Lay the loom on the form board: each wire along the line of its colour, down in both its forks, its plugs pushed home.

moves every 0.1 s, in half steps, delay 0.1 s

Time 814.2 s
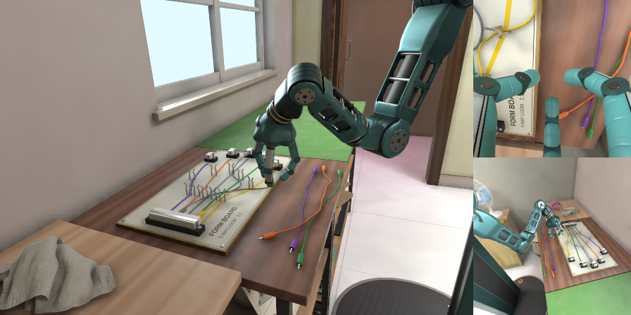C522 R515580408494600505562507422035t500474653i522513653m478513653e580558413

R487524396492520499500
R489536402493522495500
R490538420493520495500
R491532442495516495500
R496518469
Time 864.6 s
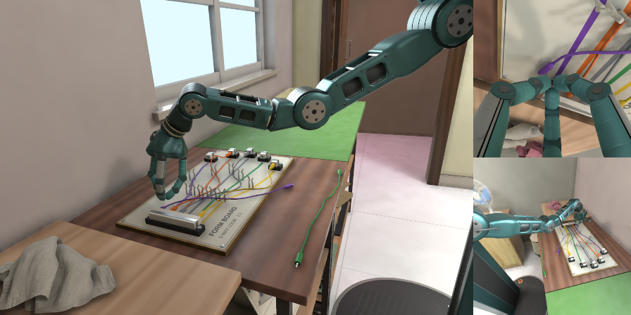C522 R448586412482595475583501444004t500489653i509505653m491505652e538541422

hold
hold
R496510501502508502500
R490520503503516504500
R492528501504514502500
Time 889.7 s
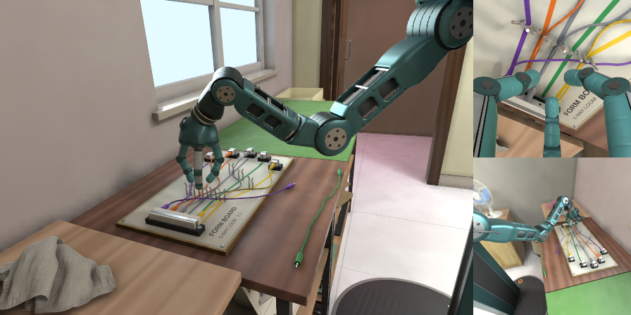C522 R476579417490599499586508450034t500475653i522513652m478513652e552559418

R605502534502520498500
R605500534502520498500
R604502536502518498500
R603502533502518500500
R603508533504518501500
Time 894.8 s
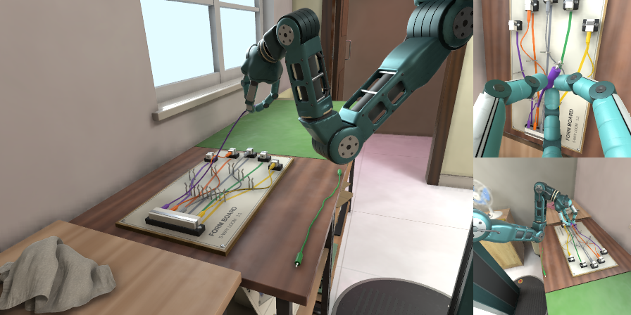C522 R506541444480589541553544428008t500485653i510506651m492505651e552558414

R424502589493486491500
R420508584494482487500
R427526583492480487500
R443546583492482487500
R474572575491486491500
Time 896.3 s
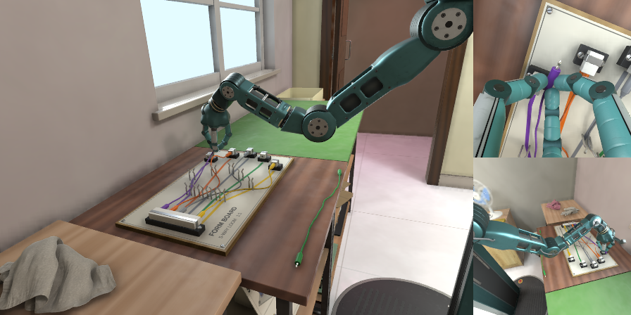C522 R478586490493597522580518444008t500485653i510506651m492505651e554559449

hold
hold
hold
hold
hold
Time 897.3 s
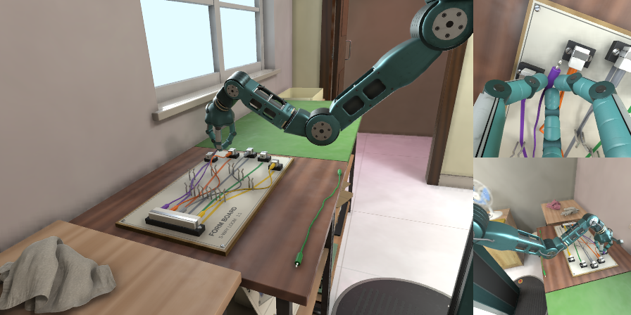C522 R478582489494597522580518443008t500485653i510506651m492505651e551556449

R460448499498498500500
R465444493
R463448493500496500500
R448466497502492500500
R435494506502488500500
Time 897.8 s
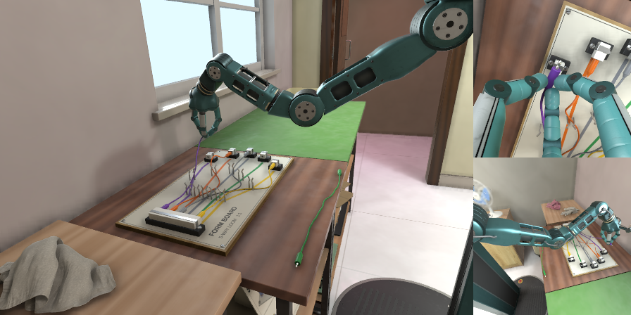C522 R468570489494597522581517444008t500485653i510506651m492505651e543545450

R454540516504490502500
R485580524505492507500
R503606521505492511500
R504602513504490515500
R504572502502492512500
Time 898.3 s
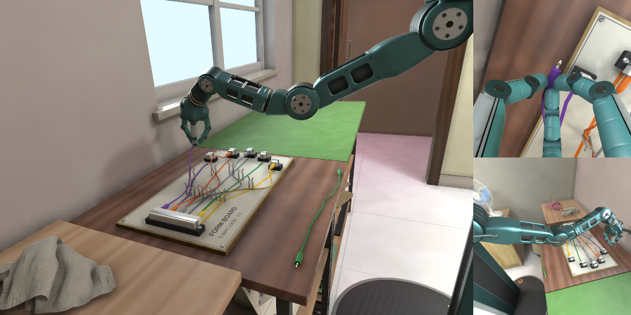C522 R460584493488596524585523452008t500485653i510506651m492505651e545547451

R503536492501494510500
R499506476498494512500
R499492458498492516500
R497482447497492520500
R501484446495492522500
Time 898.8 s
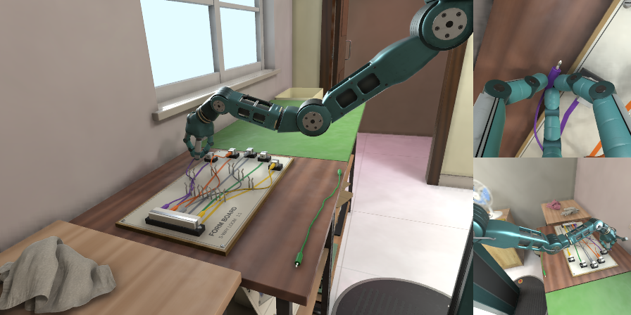C522 R460591489477594523585531457008t500485653i510506651m492505651e550555449

R516492456495492522500
R534502470495494522500
R543506479495494522500
R541504483495494520500
R526502489
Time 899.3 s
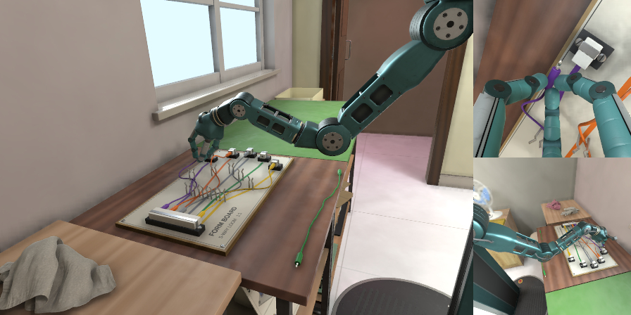C522 R464589478458589518580546461008t500485653i510506651m492505651e563568444

R509502495499500504500
hold
hold
hold
R497504506498512500500
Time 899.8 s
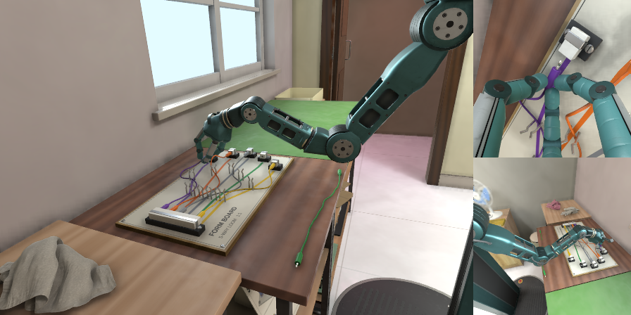C522 R467589477453586517578550461008t500485653i510506651m492505651e567572443

R497510510496522501500
R499510510496518501500
R503506510
R506500513500502500500
R506498513
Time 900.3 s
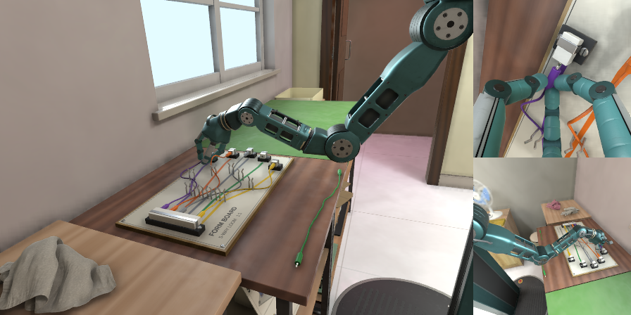C522 R467591479454587520573549452008t500485653i510506651m492505651e567571442

R506498513t500506497
hold
hold
hold
R504500513506500497500
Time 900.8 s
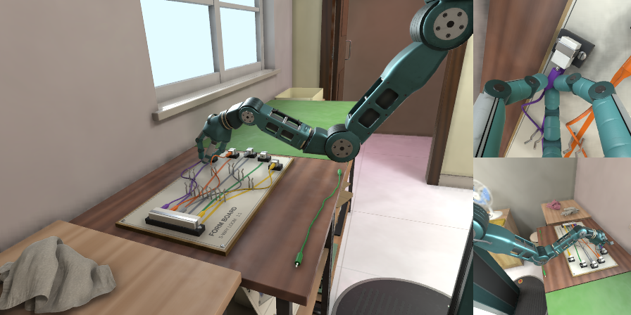C522 R468590480454587519572549452007t500485652i510506651m491505651e567571443

R508498517511500495500
R513500526511502495500
R516500532506502497500
R514502534t500507497i495497497m507496496
R512500532t500508497i494497497m509495496
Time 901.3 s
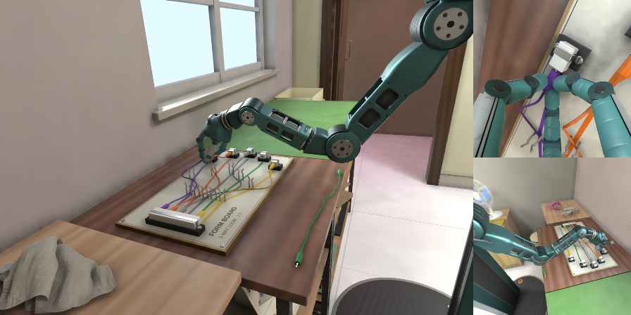C522 R468590481455587522574550454008t500485652i509505651m490506652e567572443

R507500521504502499500t500506497i497498498m505497497
hold
hold
R504500513
R499500504501502496500t500504498i500500499m501499499
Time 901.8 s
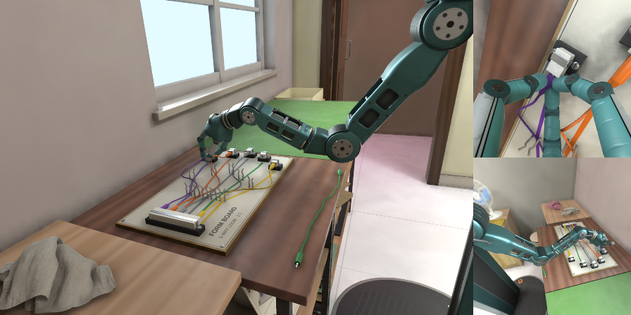C522 R469590482456587523574550455006t500484652i508505651m492504651e567572443

R494498501496502485500t500499500i505503501m495503501
R492498501489502474500t500496500i509505502m490505502
R488500498484504466500t500495500i509505502m490506502
R487502492483506463500i509505502
R487502490483504461500i509505502
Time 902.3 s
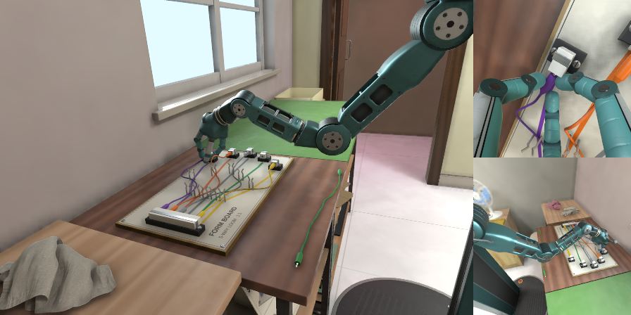C522 R468591482473595517580532449020t500480652i514508651m484509652e556562446

R489502491484502466500i505503501m499500500
R493500493491500479500i500500501
R499500496497500492500t500501500i498499500
hold
hold
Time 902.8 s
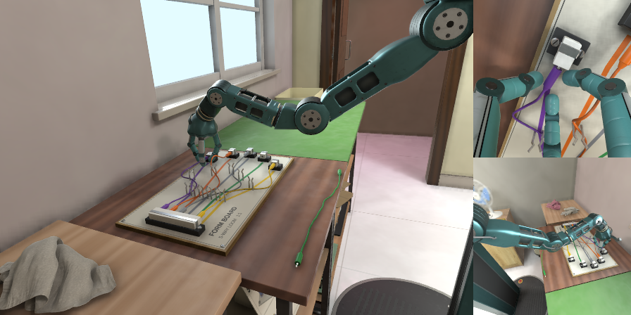C522 R466591480493599508584511446026t500479652i519511653m482510652e547552448

R502500502t500502500i496498499m502499500
R502500502t500505500i495497499m504498500
Rt500500501i495497500m504498500
R502498500t500499500i496498500m504497500
Ri496498500m504497500
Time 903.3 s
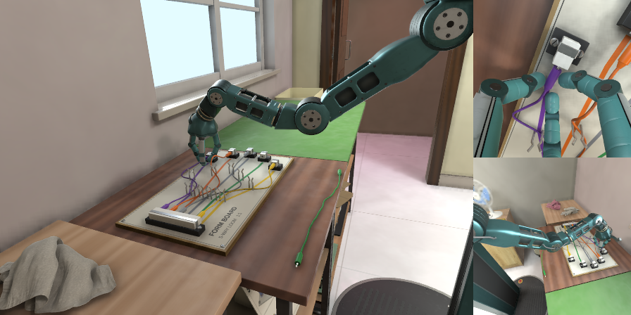C522 R467591480493599509584511447018t500482653i515508652m485509653e547552448

R502500500i495497500m505497500
R502500500m505497500
Ri495497500m505497500
R502500498i495497500m505497500
Ri499499500m505497500
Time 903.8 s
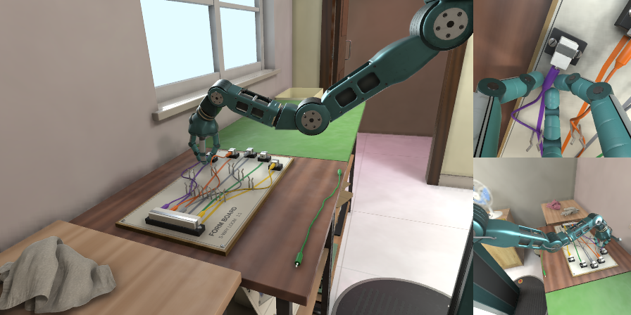C522 R467591480493599509584511446011t500480653i509505653m491505653e548552448

Rt500513494i486492490m514492490
R500500500t500524487i473484476m526485477
Rt500527484i468482471m530483471
Rt500527485m530483472
Rt500527484i468482471m530483471
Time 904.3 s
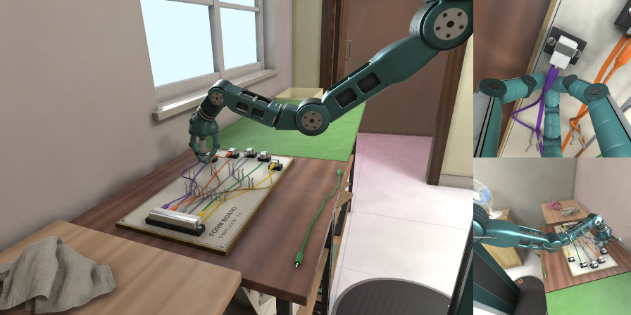C522 R467591480493599509584511446003t500483651i506503651m495503651e548553448

Rt500527484m531482471
Ri467481470m531482470
Rt500528483i467481469m532482469
R502498502i466481468
Rt500529482i466480467m533481467
R502498502
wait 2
R501500504509500495500
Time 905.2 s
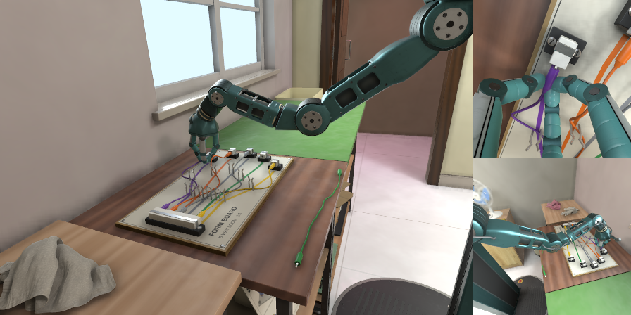C522 R467591480493599508584511447003t500483651i506503651m495503651e548553448

R503502506515500492500
R506502513513500494500
R511502522
R513502528504502499500
R516502532
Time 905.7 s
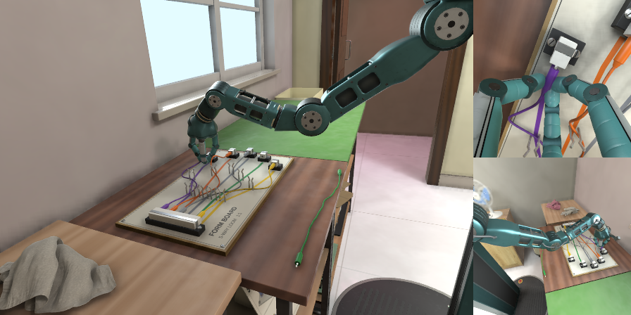C522 R467592480496599515585511448003t500483651i505503651m495503651e547553447

R517500537
R519500539
R517502539
R516500532
hold
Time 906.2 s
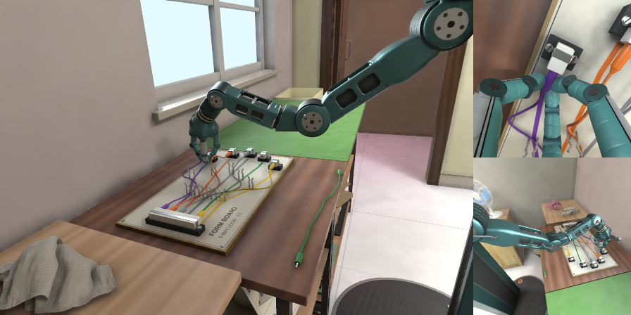C522 R468592481495599515585512448003t500483651i505503651m495503651e548553447

hold
R508500517t500523487i473485477m527484477
R500500502t500508497i490494494m510494494
R498498498t500499500i501500500m499500500
R499496496t500499500
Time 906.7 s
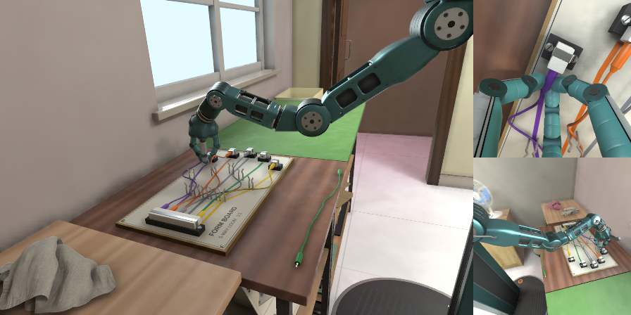C522 R468592481496599516584512448005t500482652i506504652m494503652e547552446

R497486496t500499499i501500499m499501499
R495478493500500500500t500499499i501501499m499501499
R497478494t500495500i505503499m494503500
Rt500489501i515509500m484509501
Rt500491501i514508501m486508501
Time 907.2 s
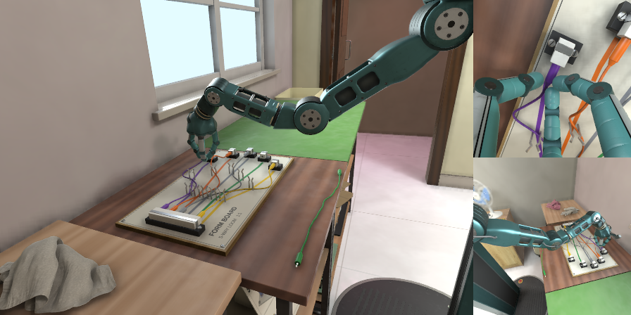C522 R467588480497599516584512447011t500479651i509505651m491505651e546551446

Rt500496500
R500502502t500501500
Rt500503500
R501496504
R502482502e500484500
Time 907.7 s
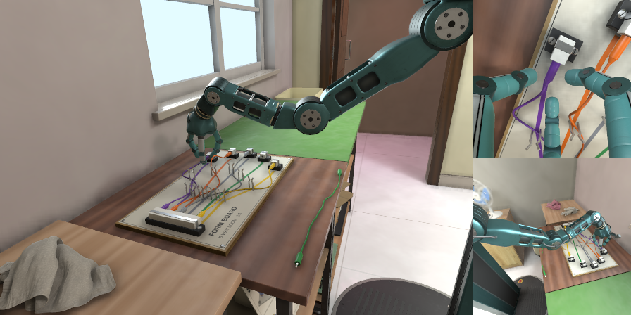C522 R467589479497599516584512447037t500472652i523513652m478513652e546551446

R500464500e500466500
R500450500e500454500
R500446500e498452500
R500450500e498454500
R500456500e500456500
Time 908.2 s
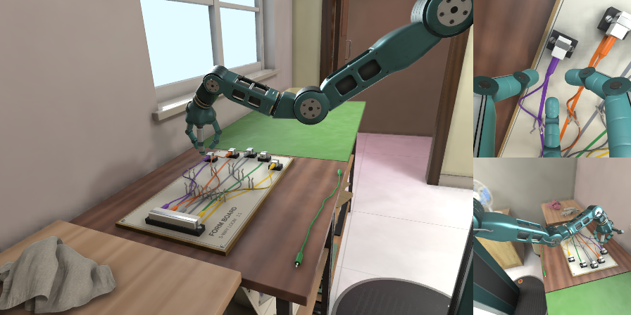C522 R467578480496599516584512447036t500473652i523513652m477513652e546541446

R502464500e502460498
R500472500e504462499
R500488500
hold
hold
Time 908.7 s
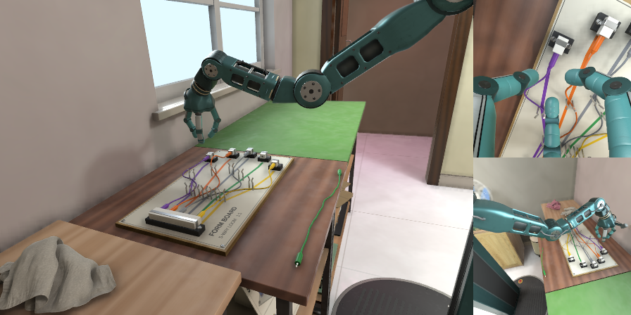C522 R467571480497599516584512447036t500473652i523513652m477513652e546534446

hold
hold
R513502476i499500500m501499500
R527506449498498500500t500504499i494497498m506497498
R538512422496494499500t500501500i499500500m500500501
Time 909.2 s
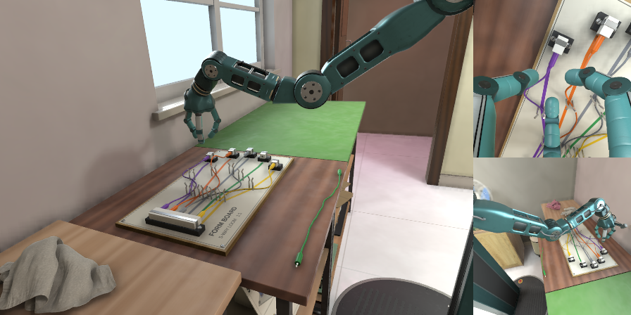C522 R468571478497599516584512447036t500473652i523513652m478513652e547535445

R544512409496494498500m499501501
R551516400496494498500t500499501
R552516398496494498500m499501500
R551514400496494498500
R549512400496494498500
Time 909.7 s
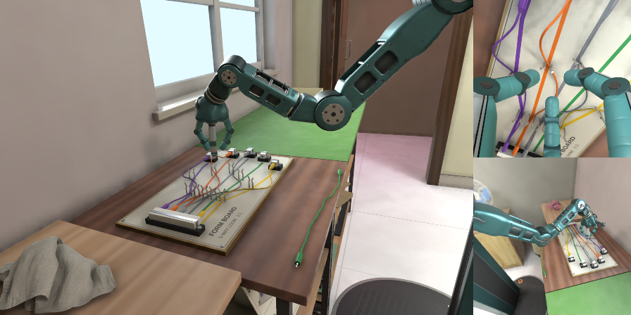C522 R479575455496599513587510451034t500474652i522512652m478513653e557547434

R549512400494494497500
R549512400494494497500
R551512400496494498500
R551510400496494498500
R550508398494492497500
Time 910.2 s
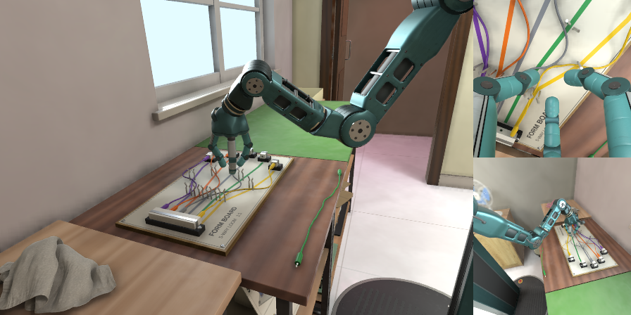C522 R492578429497599510589507456034t500474653i522512652m478513653e566555423

R549506400494492497500
R551504400496494498500
R551502400496494498500
R550502398494494497500
R549504400494494497500
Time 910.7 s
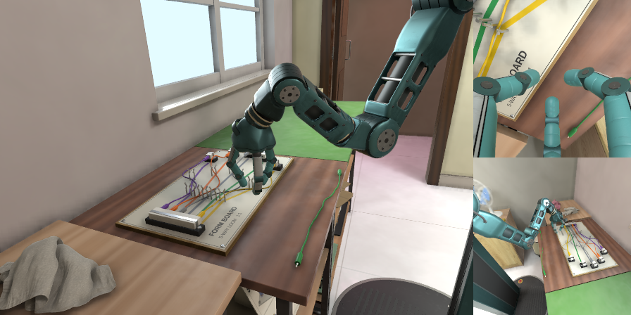C522 R505579403498600506592504461034t500474653i522513652m478513653e574558413

R551512402496494498500
R549520401496494498500
R549530403496494498500
R546534407494492499500
R538530422494494499500
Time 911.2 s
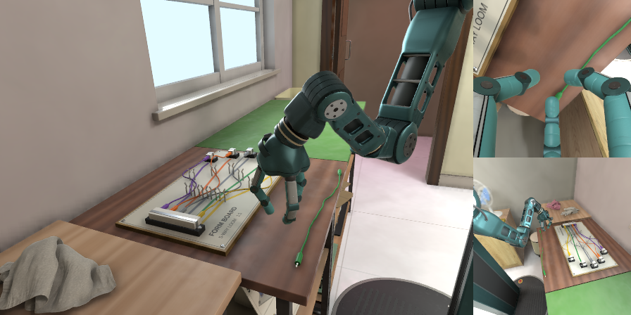C522 R519584375499600502594502467034t500474653i522513652m478513653e582558403

R530522441496496498500
R516512468
R506504487
hold
hold
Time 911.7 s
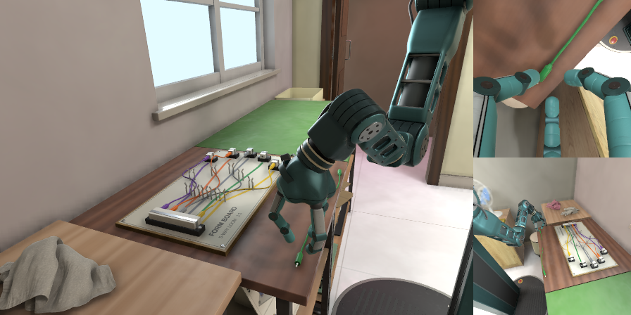C522 R524588364500600501595500469034t500474653i522513652m478513653e584558400

R500518502t500503500i498499500m503498500
R498534502t500505500i496498500m505497500
R498540502t500505500
R498534500t500505500i496498500m505497500
R500526500t500505500i496498500m505497500
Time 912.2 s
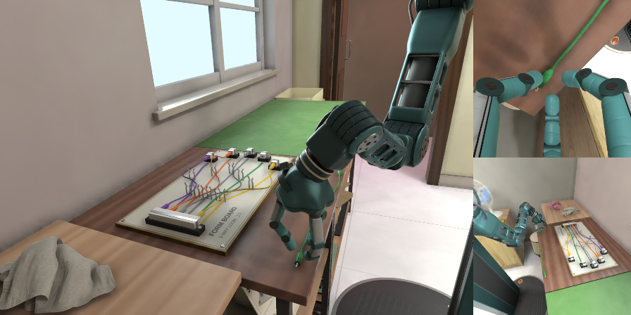C522 R524594364500600500595500469025t500479653i518511652m482510653e585559402

R500516500t500505500i496498500m505497500
R500510500t500505500i496498500m505497500
R500508500t500499500i496498500m505497500
R502508502t500498500i496498500m501500500
R502508502500500500500i496498500
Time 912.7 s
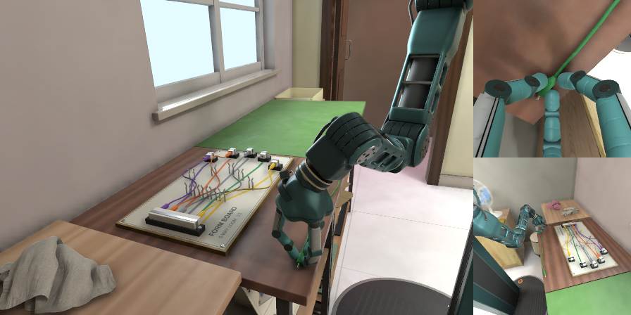C522 R524597364500600500595500469013t500484653i513508652m488507653e586559402

Ri496498500
Ri496498500
Ri499500500
Rt500512494i487492491m515492491
Rt500523487i475485480m528484479
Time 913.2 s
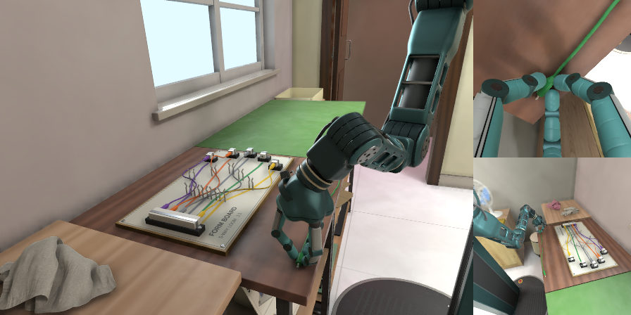C522 R524597364499600500595500469011t500483653i509505652m488507652e586560402

Rt500530481i466481468m534480469
Rt500526484i471483475m528484476
Rt500522487i476486480m523487481
Rt500518490i481489485m519489486
Rt500514493i485491490m514492490
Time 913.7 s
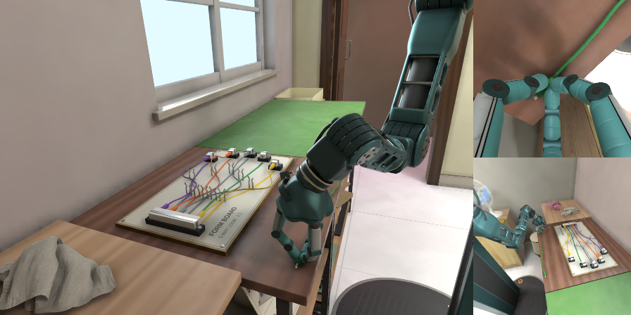C522 R524597364499600500595501469003t500485651i506503650m494504650e586560403

R502494502t500510496i490494494m509495495
R501470504502500500500t500506498i495497497m504498498
R488448513502500502500t500504498i497498498m502499499
R466440532501500504500t500505498
R445452553501498506500
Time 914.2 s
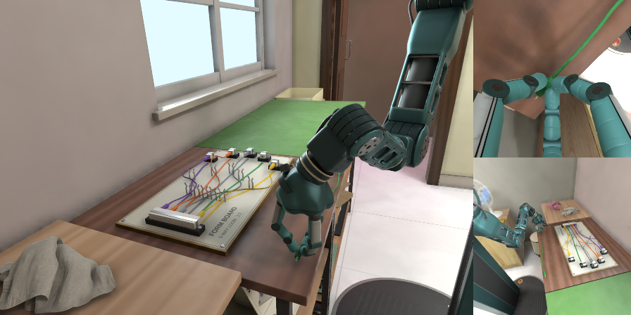C522 R523592365499600501595501469005t500484652i507504651m493504650e585559402

R429470565501498506500
R422484571503498504500
R420490570503498504500
R418490570
R419490568501500506500
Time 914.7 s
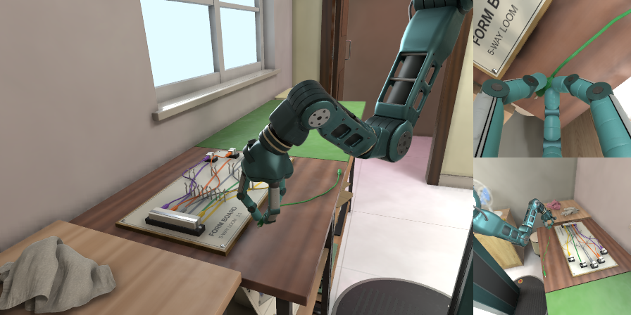C522 R506585381495600502595506471006t500484652i507504651m493504650e576557406

R415494564501500506500
R412498557503498506500
R406502552503498506500
R407508546503498506500
R418514538501500506500
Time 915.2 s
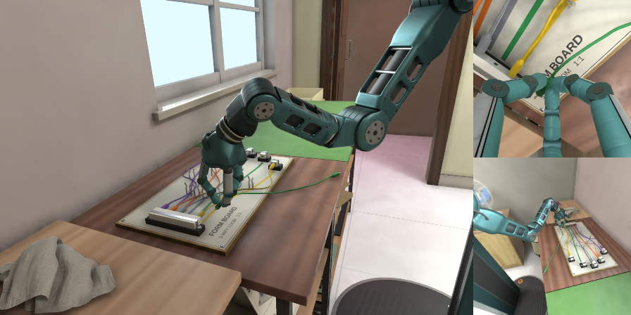C522 R481584398490599504595511472006t500484652i507504651m493504650e561549412

R443526523501500506500
R466528512
R488518502
hold
hold
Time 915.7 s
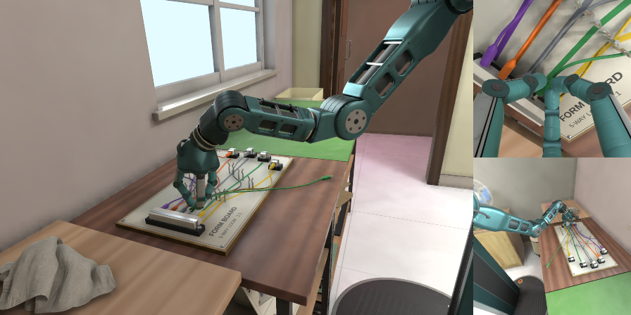C522 R470589403488599505595513472006t500484652i507504651m493504650e557545413

hold
R500500500
hold
R498500500
hold
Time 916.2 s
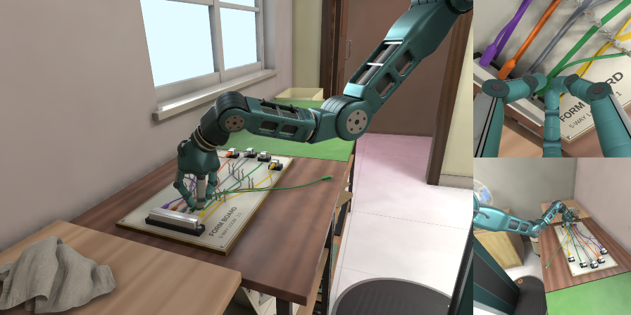C522 R470589403487599505595514472006t500484652i507504651m493504650e557545413

hold
hold
hold
R501506496498502502500
R501512492496502503500
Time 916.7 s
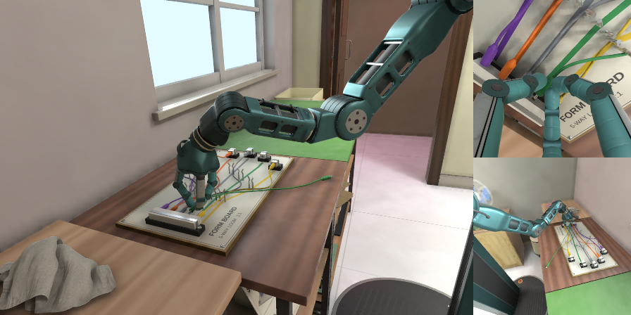C522 R470589403487599505595514472006t500484652i507504651m493504650e557545413

R499510490
R495502489
R494498487
R494498487
R496498487
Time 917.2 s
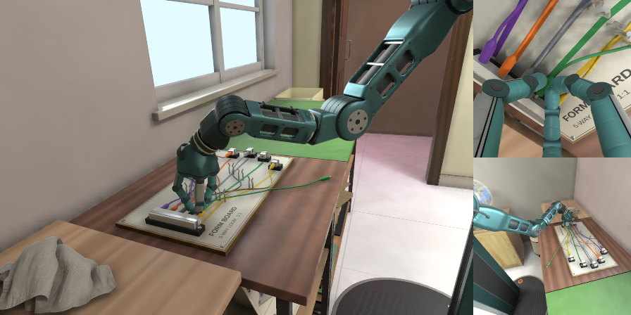C522 R469590401486599504595514471006t500484652i508504651m493504650e557545412

hold
hold
R496498487494500503500
R492496481489500505500m502499499
R489496472489500505500
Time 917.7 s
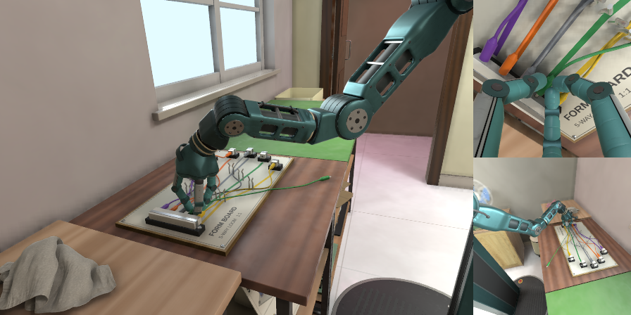C522 R469590400485599502594515470006t500484652i508505651m493504650e556545412

R486498468t500507497i493496496m503499498
R489500472496498501500t500507497i491494495m504498498
Rt500505498i496498498m501500500
Ri495497498
Rt500503499i493496497m500500501
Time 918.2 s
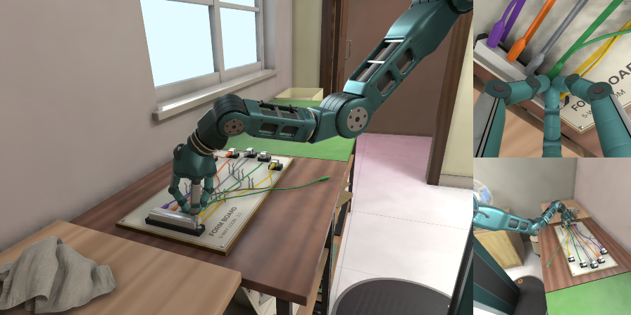C522 R468589396484599498594515470000t500488651i508505651m497502647e556544411

Rt500504498i492495495m501499500
Rt500505498i490494494m502499499
R497502494i491495494
R498494498t500501500i496498498m497502502
R502490502t500496501i503502500m491505504
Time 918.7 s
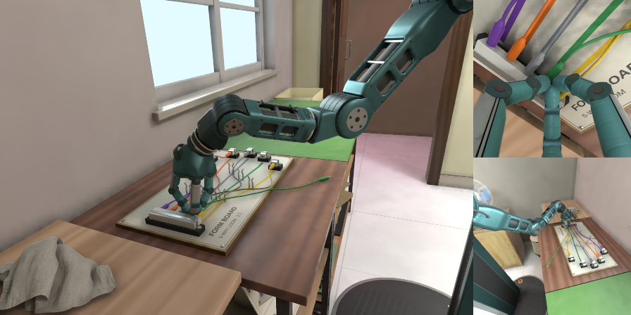C522 R467589396484599498594515470000t500488651i508505652m497501647e556544411

R503488508499500496500t500494502i506504501m488507505
R506492517497502490500
R505498523498502488500m491505503
R505504525498502488500m496502501
R505508523498502488500m499501500
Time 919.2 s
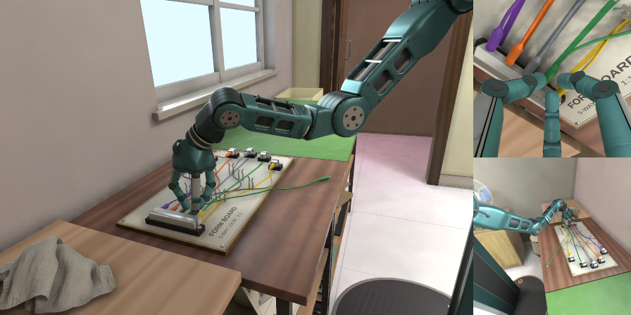C522 R468587399489599497595509469017t500483653i514508652m486508652e554543413

R504506517497502490500
R503502508
R501500504
hold
hold
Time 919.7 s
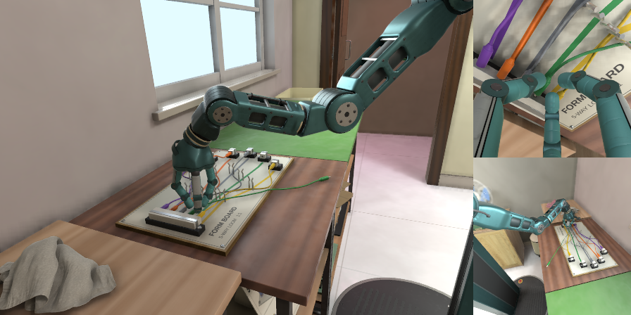C522 R469589402496600495595502468018t500482653i515508653m484509652e552541415

R498508502494506501500
R498516502490510503500
R498516502492508503500
R500512500
R500508500
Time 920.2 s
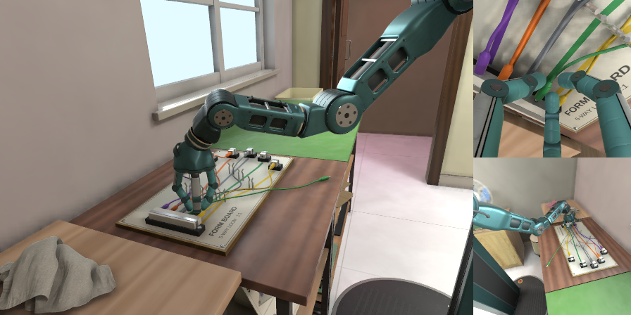C522 R469591403494599491593502464018t500483653i515508653m485509652e553542416

hold
hold
Rm499501501
Rt500503500i497498500m501500501
R502504498502498500500t500505500i495497500m503498501
R502502496502494500500t500505500
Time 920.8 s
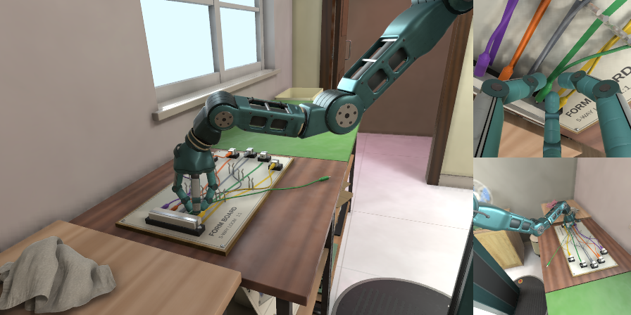C522 R469591403494599490593502463015t500484653i513508653m486508652e553543416

R502502496502492498500t500500499i495497500m504498500
R504504497500492498500t500499499i495497500m501500500
R505504495i495497499
R505502495500496500500i494497500
Ri494497499
